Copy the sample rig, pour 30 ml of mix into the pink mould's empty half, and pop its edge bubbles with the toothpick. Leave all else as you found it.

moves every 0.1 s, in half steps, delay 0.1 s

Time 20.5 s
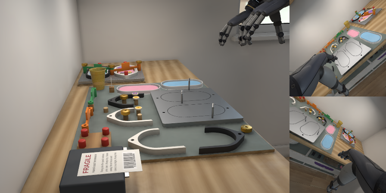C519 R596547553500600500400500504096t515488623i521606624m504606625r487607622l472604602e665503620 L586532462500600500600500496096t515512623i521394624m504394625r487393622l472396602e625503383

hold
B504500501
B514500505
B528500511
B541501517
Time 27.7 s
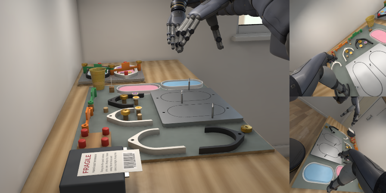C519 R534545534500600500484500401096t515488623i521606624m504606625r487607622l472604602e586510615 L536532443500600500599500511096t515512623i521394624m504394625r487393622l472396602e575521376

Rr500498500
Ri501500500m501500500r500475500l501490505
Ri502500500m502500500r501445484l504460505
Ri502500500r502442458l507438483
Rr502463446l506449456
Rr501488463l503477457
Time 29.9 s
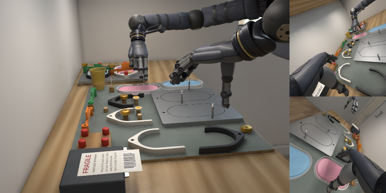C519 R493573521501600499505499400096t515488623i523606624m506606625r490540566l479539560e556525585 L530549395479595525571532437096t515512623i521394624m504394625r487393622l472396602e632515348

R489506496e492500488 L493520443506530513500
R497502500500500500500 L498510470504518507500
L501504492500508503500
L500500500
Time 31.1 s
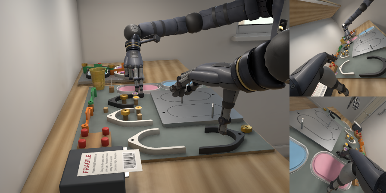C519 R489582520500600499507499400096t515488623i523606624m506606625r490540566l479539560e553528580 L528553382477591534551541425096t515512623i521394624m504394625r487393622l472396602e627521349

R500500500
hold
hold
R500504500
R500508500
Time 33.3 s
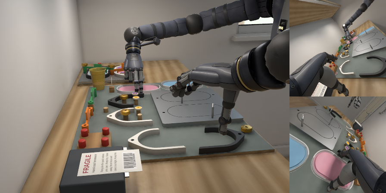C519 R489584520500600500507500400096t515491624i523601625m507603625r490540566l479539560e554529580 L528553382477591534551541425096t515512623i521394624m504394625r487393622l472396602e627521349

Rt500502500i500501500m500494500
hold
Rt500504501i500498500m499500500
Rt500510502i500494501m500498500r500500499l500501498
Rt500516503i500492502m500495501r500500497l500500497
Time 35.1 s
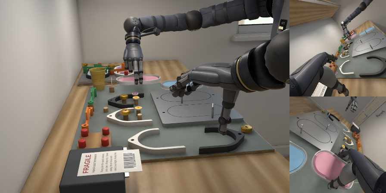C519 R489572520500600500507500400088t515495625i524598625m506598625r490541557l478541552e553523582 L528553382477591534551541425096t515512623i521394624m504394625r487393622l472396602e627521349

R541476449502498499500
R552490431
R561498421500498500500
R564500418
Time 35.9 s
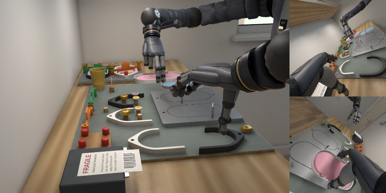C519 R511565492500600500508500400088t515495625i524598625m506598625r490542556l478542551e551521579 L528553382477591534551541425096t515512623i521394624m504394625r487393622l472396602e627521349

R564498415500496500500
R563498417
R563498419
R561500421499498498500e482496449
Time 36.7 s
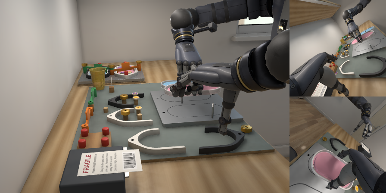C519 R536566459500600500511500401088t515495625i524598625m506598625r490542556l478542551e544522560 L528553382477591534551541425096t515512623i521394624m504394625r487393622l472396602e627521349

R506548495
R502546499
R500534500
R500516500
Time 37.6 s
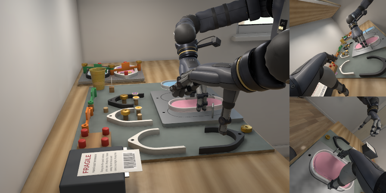C519 R538577456500600500511500401088t515495625i524598625m506598625r490542556l478542551e545528558 L528553382477591534551541425096t515512623i521394624m504394625r487393622l472396602e627521349

R500516500500504503500
R500518500
R500514500
R500510500
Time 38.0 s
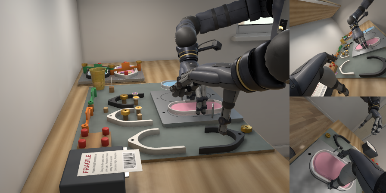C519 R537580456499600500510500400088t515495625i524598625m506598625r490542556l478542551e546530558 L528553382477591534551541425096t515512623i521394624m504394625r487393622l472396602e627521349

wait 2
Rt501511501i499494501m500495500r500501500
R500502500t500504500i500498500m500498500
R500500500t500499500i500501500m500501500r500499500
Rt500498500i500502500m500502500r500499500
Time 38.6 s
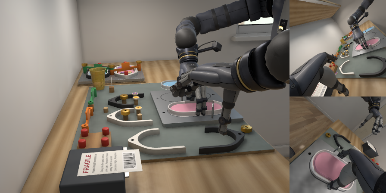C519 R537581456499600500510500400091t515493624i524599625m506599625r490542556l478542551e546530558 L528553382477591534551541425096t515512623i521394624m504394625r487393622l472396602e627521349

Rt500498500i500503500m500503500
Rt500498499m500504500
Rt500499500i500502500
Rt500499500
Ri500502500m500501500r500500503l500498504
Rr500499504l500499503
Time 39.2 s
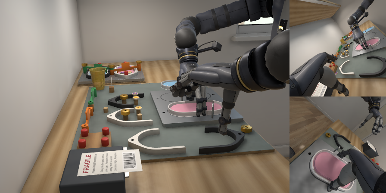C519 R537581456499600500510500400096t515489623i524603625m506604625r490542556l478542551e546530558 L528553382477591534551541425096t515512623i521394624m504394625r487393622l472396602e627521349

R501496502r500499507l501498505
R501476502l501500503
R500454500r500500504l500500503
R500436503r500500502l500500502e491462505
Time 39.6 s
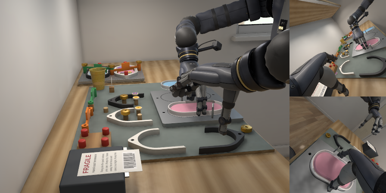C519 R537579456499600500510500400096t515489624i524604625m506604625r490540563l478540556e546529558 L528553382477591534551541425096t515512623i521394624m504394625r487393622l472396602e627521349

R500434513t501498499i500502499m500502500r500500502
R499452538l501500501
R498476565m500502500l501500501
R496492588t500499500
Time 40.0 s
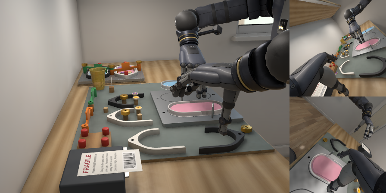C519 R537567460499600500510500400096t515489623i524603625m507605625r490540566l478540558e545522562 L528554381477591534551541425096t515512623i521394624m504394625r487393622l472396602e627521349

R497498600l500499501
R497500606502498499500e540492589
R497500606e546490587
R495500605e552492585
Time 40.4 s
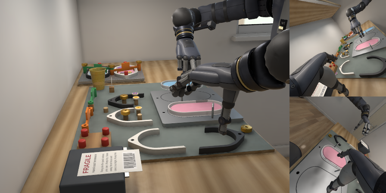C519 R537565480499600500510500401096t515487623i523602625m507606625r490540566l479539559e552522580 L528553382477591534551541425096t515512623i521394624m504394625r487393622l472396602e627521349

R495500605e557494578
R497500606e561490574
R498500605e563490567
R498500605500498497500e565486563
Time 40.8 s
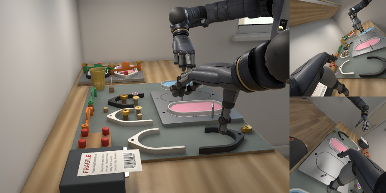C519 R536565503499600500510500401096t515488623i523602625m507606625r490540566l478539560e565520598 L528553382477591534551541425096t515512623i521394624m504394625r487393622l472396602e627521349

R497500603
R496502593
R496506578
R497522555
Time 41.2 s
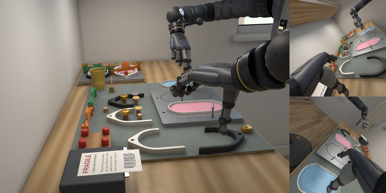C519 R535565525500600500511500401096t515488623i523602625m507606625r490540566l478539560e579517610 L528553382477591534551541425096t515512623i521394624m504394625r487393622l472396602e627521349

R499536533
R499546514
R498544504
R500526500
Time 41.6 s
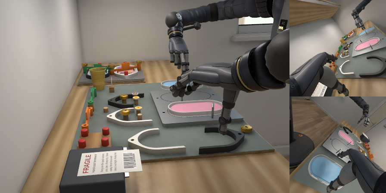C519 R535572533500600500511500401096t515488623i523602625m507606625r490540566l478539560e584518613 L528553382477591534551541425096t515512623i521394624m504394625r487393622l472396602e627521349

R500508500
hold
hold
hold
R500516500
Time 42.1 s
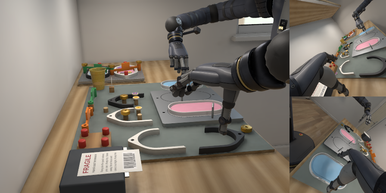C519 R535576534500600500511500401096t515488623i523602625m507606625r490540566l478539560e583519613 L528553382477591534551541425096t515512623i521394624m504394625r487393622l472396602e627521349

R502532499
R502536499
R500530500
R500518500
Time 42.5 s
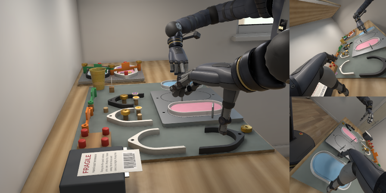C519 R535582533501600500511500401096t515488623i523602625m507606625r490540566l478539560e583521612 L528553382477591534551541425096t515512623i521394624m504394625r487393622l472396602e627521349

hold
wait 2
R500502500
R500506500
R500510500
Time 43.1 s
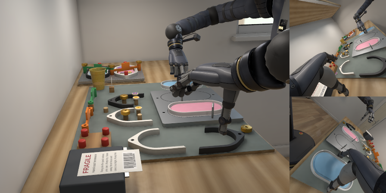C519 R535583533500600500511500401096t515488623i523602625m507606625r490540566l478539560e583522612 L528553382477591534551541425096t515512623i521394624m504394625r487393622l472396602e627521349

R500510500
R500510500
R501510502i500505498
R500500500
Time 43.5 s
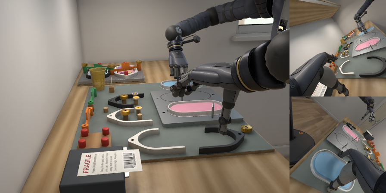C519 R535585533500600500511500401096t515487623i523603625m507606625r490540566l478539560e583522612 L528553382477591534551541425096t515512623i521394624m504394625r487393622l472396602e627521349

Ri501505498
hold
Ri500503499
Ri500502499
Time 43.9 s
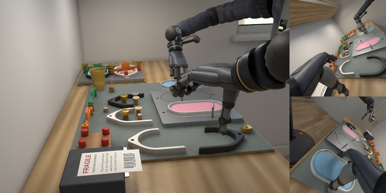C519 R535585533500600500511500401096t515487623i524604625m507607625r490540566l478539560e583522612 L528553382477591534551541425096t515512623i521394624m504394625r487393622l472396602e627521349

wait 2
R501500502
R501498502i500502499m500499500
R501498502m500495500
R501500502500500503500
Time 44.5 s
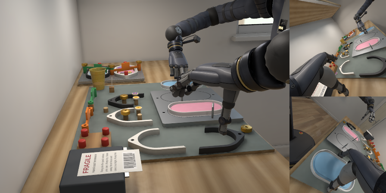C519 R535585533500600500511500401096t515487623i523602625m506606625r490540566l478539560e583522612 L528553382477591534551541425096t515512623i521394624m504394625r487393622l472396602e627521349

Ri500502499m500495500
R500500500500500500500m500495500
Rm500495500
Rm500495500
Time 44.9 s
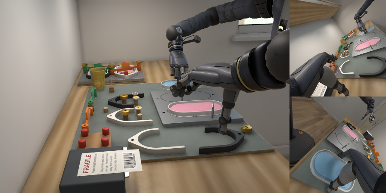C519 R535585533499600500511500401096t515487623i523601626m506600625r490540566l478539560e583522612 L528553382477591534551541425096t515512623i521394624m504394625r487393622l472396602e627521349

Rm500495500
Rt500505501i501502499m500499500
Rt500511503i500499500m500497500r500500498l501501498
Rt500516504i500497501m500494500r500500497
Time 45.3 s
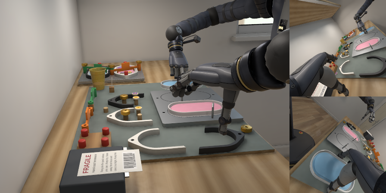C519 R535585533500600500511500401096t515487623i523600626m506597625r490540566l478539559e583522612 L528553382477591534551541425096t515512623i521394624m504394625r487393622l472396602e627521349

Rt500516504i500496501m500493500l501500497
Rt500517504i500494501m500490500r500500497l500500498
Ri500493501m500489500r500500497l500500498
Rr500500497l501500498
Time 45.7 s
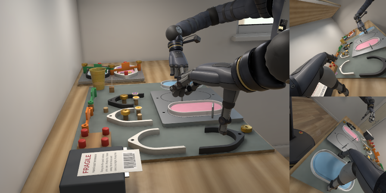C519 R535585533500600500511500401092t515490624i523598627m506596625r490540562l479539556e583522612 L528553382477591534551541425096t515512623i521394624m504394625r487393622l472396602e627521349

Ri500496501r500500497l501501498
R501484502
R501456502r500501497l500500498
R500432500
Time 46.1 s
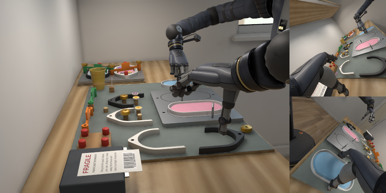C519 R535583534500600500511500401091t515491624i523598627m506596625r490540559l479540554e583522612 L528554382477591534551541425096t515512623i521394624m504394625r487393622l472396602e627521349

R500422494t499514503r500501498l500500498
R500432482
R499452462
R497474439r499501499l500501499
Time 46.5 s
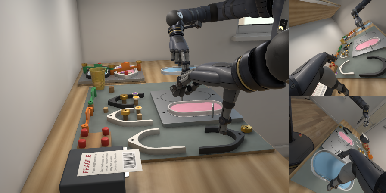C519 R535568531499600500511500401091t515491624i523598627m506596625r490541557l479540552e583518613 L528553382477591534551541425096t515512623i521394624m504394625r487393622l472396602e627521349

R497490418e445510461
R499498403e436510450
R497498399e433512441
R497498402e438510440
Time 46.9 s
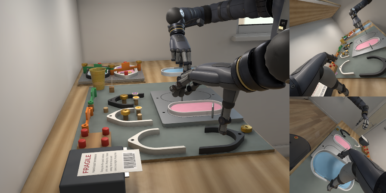C519 R535566513500600500511500401091t515491624i523598627m506596625r490542556l478541551e572520605 L528554382477591534551541425096t515512623i521394624m504394625r487393622l472396602e627521349

R497498405
R497504420
R499508440
R500522463
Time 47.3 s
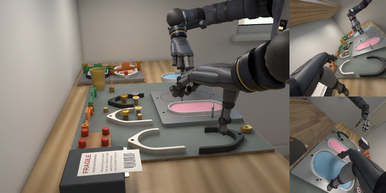C519 R534567494500600500511500401091t515491624i523598627m506596625r490542556l478541551e559522591 L528554382477591534551541425096t515512623i521394624m504394625r487393622l472396602e627521349

R501538483
R500544494
R499544498
R500532500
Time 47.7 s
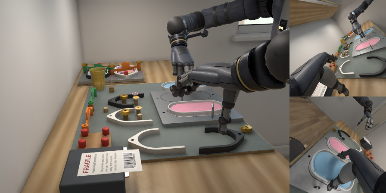C519 R534575490500600500511500401091t515491624i523598627m506596625r490542556l478541551e557526587 L528553382477591534551541425096t515512623i521394624m504394625r487393622l472396602e627521349

hold
hold
Rt500513503r500501499l500501500
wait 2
R500508497
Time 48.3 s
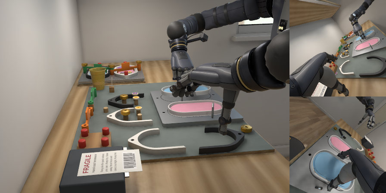C519 R534578490500600500511500401091t515491624i523598627m506596625r490543556l478542551e558528587 L528553382477591534551541425096t515512623i521394624m504394625r487393622l472396602e627521349

R500516497
R500520497
R500516500
R500508500501502502500
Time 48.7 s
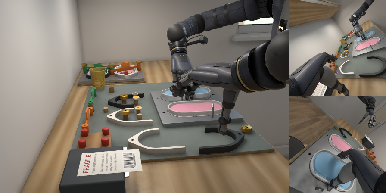C519 R534581490500600500511500401091t515491624i523598627m506596625r490543556l478542551e558530586 L528553382477591534551541425096t515512623i521394624m504394625r487393622l472396602e627521349

hold
R501502502500500500500
hold
hold
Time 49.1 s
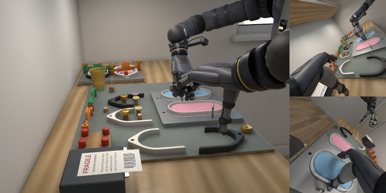C519 R534581490499600501511501401091t515491624i523598627m506596625r490543556l478542551e558530586 L528553382477591534551541425096t515512623i521394624m504394625r487393622l472396602e627521349

Rt500509502i500497500m500492500
R500500500t500503501i500499500m500497500
Rt500499500i500501500m500501500
Rt500498499i500503500m500502500
Rt500498499i500503499m500503500
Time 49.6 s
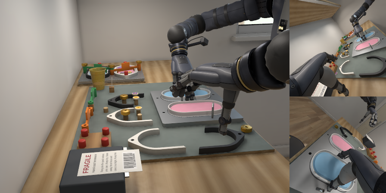C519 R534582490499600501511501401094t515489623i523598626m507597625r490543556l478542551e558530586 L528553382477591534551541425096t515512623i521394624m504394625r487393622l472396602e627521349

Ri500501500
Rm500501500
hold
hold
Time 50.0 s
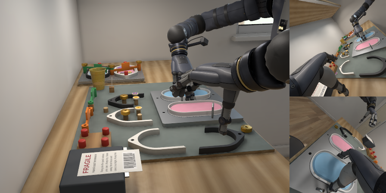C519 R534582490499600501511501401096t515487622i523600626m507600625r490543556l478542551e558530586 L528553382477591534551541425096t515512623i521394624m504394625r487393622l472396602e627521349

Ri500499500
hold
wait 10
Li501500500r500513502l500503502
Li502500500m501500500r500540494l502524507
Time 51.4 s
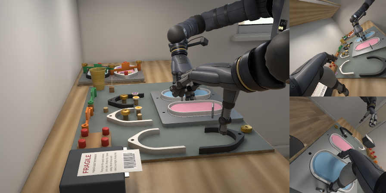C519 R534581490499600501511501401096t515487622i523600626m507600625r490543556l478542551e558530586 L528553382477591534551541425096t515512623i521394624m504394625r488394622l472396602e627521349

Li502500500m502500500r502561468l506556494
Lr503550450l507560465
Lr502523457l504536454
R501498502 Lr501505479l501509465
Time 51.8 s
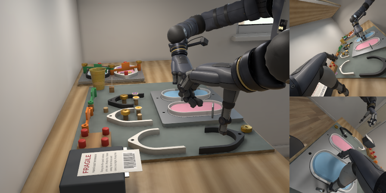C519 R534581490499600500511501401096t515487622i523600626m507600625r490543556l478542551e558530586 L528553382477591534551541425096t515512623i523394624m506394625r490459582l478460584e627521349

Ll500499486
Rt500501500 Lr500500495
R500488500t500502501 L492504507499494498500t500493501i501511501m500508500r500499495l501499498
R500466500 L474514519496480493500t500488501i501515501m500512500
